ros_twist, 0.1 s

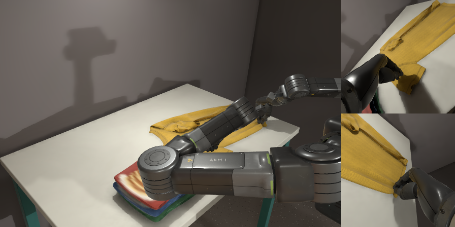R 528 -146 26, 4 0 -100, 100 0 4, 0, tips 14 42 124, 22 49 125, 5 49 126, -12 47 122, -28 49 109. L 454 152 42, 4 0 -100, -100 0 -4, 0, tips 13 -53 122, 22 -49 125, 3 -45 124, -13 -47 122, -28 -49 109. Base. Camera -184 723 629, 75 -46 -48, -51 -86 3

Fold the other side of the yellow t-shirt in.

right_twist: {linear: {x: 0.002, y: 0.008, z: 0.011}, angular: {x: 0.05, y: -0.03, z: 0.01}}
right_gripper: {position: 0.000}
right_thumb: {thumb_x: 0.000, thumb_y: 0.000, thumb_z: 0.000}
right_index: {index_x: 0.000, index_y: 0.000, index_z: 0.000}
right_middle: {middle_x: 0.000, middle_y: 0.000, middle_z: 0.000}
right_ring: {ring_x: 0.000, ring_y: 0.000, ring_z: 0.000}
right_little: {little_x: 0.000, little_y: 0.000, little_z: 0.000}
left_twist: {linear: {x: 0.014, y: 0.008, z: 0.025}, angular: {x: 0.00, y: 0.00, z: 0.00}}
left_gripper: {position: 0.000}
left_thumb: {thumb_x: 0.000, thumb_y: 0.000, thumb_z: 0.000}
left_index: {index_x: 0.000, index_y: 0.000, index_z: 0.000}
left_middle: {middle_x: 0.000, middle_y: 0.000, middle_z: 0.000}
left_ring: {ring_x: 0.000, ring_y: 0.000, ring_z: 0.000}
left_little: {little_x: 0.000, little_y: 0.000, little_z: 0.000}
cmd_vel: {linear: {x: 0.000, y: 0.000}, angular: {z: 0.00}}
